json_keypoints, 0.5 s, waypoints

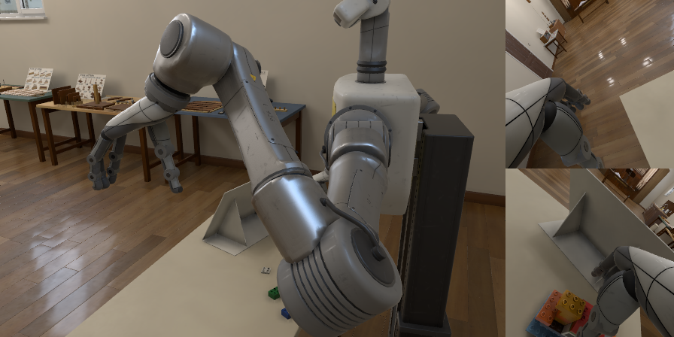R 225 -605 165, 0 0 -100, 99 -15 0, 71, tips 9 -10 133, 17 109 135, 7 47 84, -11 43 71. L 402 449 667, 0 0 -100, -100 0 0, 104, tips 9 10 133, 25 -112 135, 6 -113 135, -11 -113 131. Base. Camera 75 1019 917, 23 -91 -34, -97 -24 -2
{"right": {"points": [224.5, -605.6, 285.2, 179.7, -598.5, 165.1, 270.0, -611.7, 165.3], "thumb": [8.8, -9.6, 133.1], "index": [16.8, 109.3, 135.2], "middle": [6.5, 46.5, 83.7], "ring": [-10.6, 43.4, 71.2]}, "left": {"points": [401.6, 449.0, 787.0, 340.0, 448.8, 666.9, 463.7, 448.8, 667.2], "thumb": [8.8, 10.0, 133.1], "index": [24.9, -112.4, 134.9], "middle": [6.5, -112.6, 135.3], "ring": [-11.3, -113.2, 131.3]}, "base": [0.0, 0.0, 0.000]}

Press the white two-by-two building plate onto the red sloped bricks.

{"right": {"points": [241.0, -574.7, 289.9, 203.4, -569.6, 169.9, 278.6, -580.1, 169.9], "thumb": [11.1, 2.7, 133.7], "index": [16.6, 99.9, 135.4], "middle": [6.7, 46.6, 81.1], "ring": [-10.6, 43.2, 70.5]}, "left": {"points": [402.2, 449.7, 786.7, 340.6, 449.1, 666.6, 464.3, 449.1, 666.9]}, "base": [0.1, 0.0, 0.000]}
